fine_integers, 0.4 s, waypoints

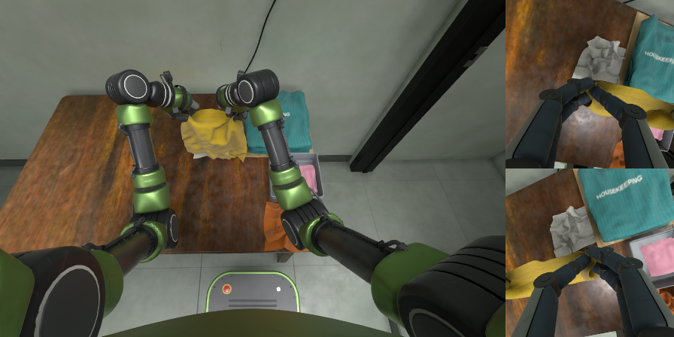R 626 57 298, 42 0 -91, -21 -97 -9, 0, tips 0 -7 145, 12 5 147, -12 3 147. L 626 213 298, 42 0 -91, 20 -97 10, 0, tips 0 9 146, 12 -4 148, -12 -4 147. Base. Head 0 60. Camera 101 1 859, 50 0 -87, 0 -100 0
62637,5688,29840,-30047,3518,-6575,0,0,-708,14544,1151,497,14663,-1152,347,14709,62566,21306,29779,30006,3408,6557,0,0,853,14595,1151,-377,14750,-1152,-442,14681,0,0,0,-7,10493

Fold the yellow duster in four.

62659,5566,29706,-30073,3521,-6559,0,0,529,13947,1151,-393,14267,-1151,-743,14173,62583,21407,29687,30039,3405,6549,0,0,-415,14014,1152,555,14327,-1152,437,14288,0,-16,0,20,10492
